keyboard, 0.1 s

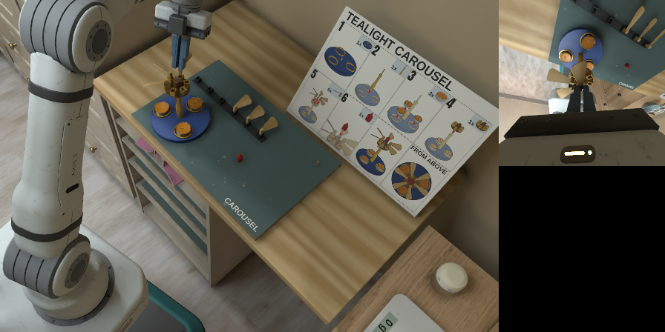R -109 741 717, -13 91 -40, 96 1 -28, 5. Camera 938, 6 85 52, 100 -7 0

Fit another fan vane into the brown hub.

> x5
